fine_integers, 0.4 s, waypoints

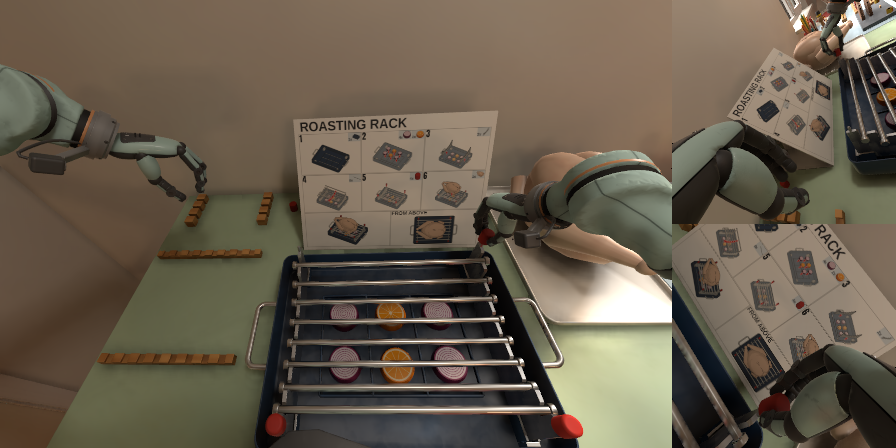R 544 -137 146, -1 0 -100, 87 49 -1, 14, tips 13 25 105, 18 52 105, 4 52 105. L 438 365 253, -5 -19 -98, -77 63 -8, 18, tips 13 -24 105, 18 -54 105, 4 -54 106. Base. Head 16 37. Camera 185 25 533, 63 22 -75, 27 -96 -6
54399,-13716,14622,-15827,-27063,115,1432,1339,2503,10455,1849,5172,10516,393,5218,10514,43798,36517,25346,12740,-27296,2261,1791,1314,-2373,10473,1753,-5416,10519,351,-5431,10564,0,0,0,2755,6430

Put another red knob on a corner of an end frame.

54450,-13735,13191,-15814,-27047,148,21,1349,3523,10196,1789,4611,10386,370,4768,10389,43818,36516,25338,12738,-27291,2257,1757,1325,-2358,10475,1750,-5342,10504,353,-5425,10566,23,-4,5,2750,6434
